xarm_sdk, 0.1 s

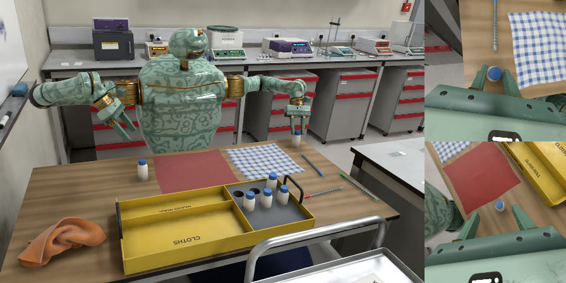R 396 -260 985, 19 54 -82, 94 -35 -1, 71. L 324 497 879, 55 -17 -82, -30 -96 0, 35. Base. Camera 1433 -330 1462, -84 31 -44, 32 95 5
right.set_servo_cartesian([396.0, -260.3, 985.3, -179.5, -34.9, 69.4])
right.set_gripper_position(549)
left.set_servo_cartesian([323.8, 497.1, 879.1, -179.9, -35.0, -17.3])
left.set_gripper_position(269)
base.move(0.0, 0.0, 0.0)

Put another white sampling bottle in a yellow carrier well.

right.set_servo_cartesian([396.2, -260.4, 985.3, -179.5, -34.9, 69.4])
left.set_servo_cartesian([324.1, 497.2, 879.7, -179.9, -35.0, -17.7])
left.set_gripper_position(246)
